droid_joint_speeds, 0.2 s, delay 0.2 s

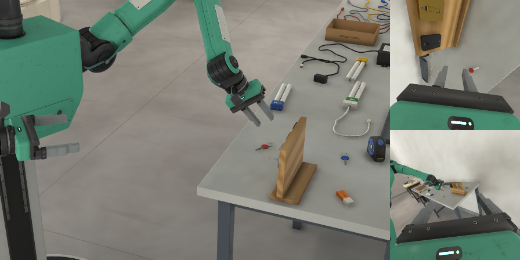R joints 26 17 0 138 -99 77 -4, 459 -98 1153, 35 93 -7, 93 -35 -13, 110. L joints -15 122 -7 124 -119 58 0, 498 550 985, 38 47 -79, -72 -38 -58, 37. Torso joints 603. Base. Camera 1593 -781 1825, -64 62 -46, 69 72 1

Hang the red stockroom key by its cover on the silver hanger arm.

[0.00, 0.00, 0.00, 0.00, 0.00, 0.00, 0.00, 0.00, -0.10, -0.23, 0.19, -0.06, 0.03, 0.31, 0.91, 0.52, 0.000, 0.000, 0.000, 0.00]
